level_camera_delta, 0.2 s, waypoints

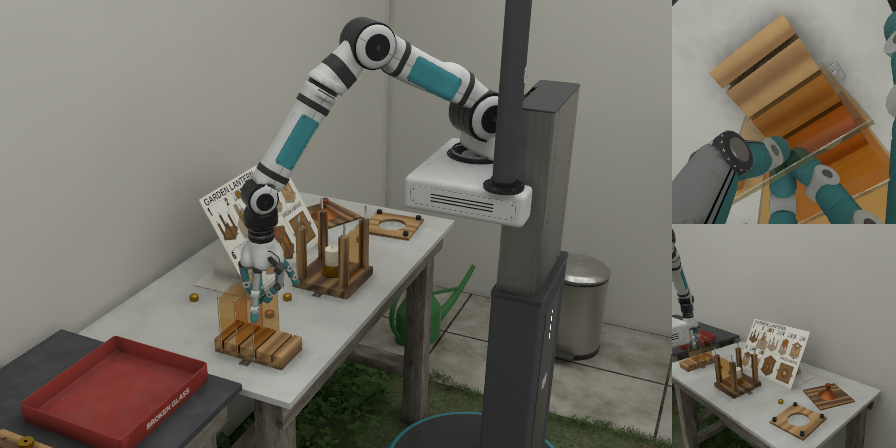R -172 920 1658, 0 100 0, -90 0 44, 1, tips 0 -7 146, 93 -31 144, 6 7 148, -6 7 147, -95 -31 143. Base. Camera 1073, 0 41 91, 100 1 0

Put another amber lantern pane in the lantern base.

R500500500500500500499t500515490i497501501m489486489r510487489l505501502 B500500500
